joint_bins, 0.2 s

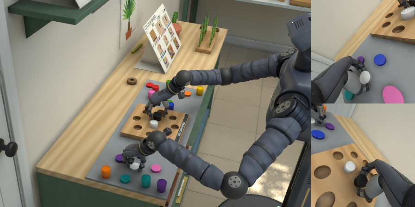R joints 58 13 -58 87 31 -80 38, 610 14 58, 1 -2 -100, 95 33 0, 43, tips 14 16 124, 25 73 125, 7 74 125, -10 43 56, -22 41 51. L joints 40 51 -35 88 61 -62 -1, 611 337 24, 0 0 -100, -94 35 0, 37, tips 15 -19 125, 24 -71 125, 6 -71 125, -9 -40 65, -21 -39 58. Torso joints 630. Base. Camera 277 1460 1111, 19 -81 -55, -96 -27 7

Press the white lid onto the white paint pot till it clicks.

131 130 131 133 132 121 127 123 129 130 128 128 128 128 128 127 128 128 127 132 128 128 131 129 128 128 129 128 127 129 55 128 125 128 128 130 128 128 130 128 128 128 128 129 128 127 128 128 128 128
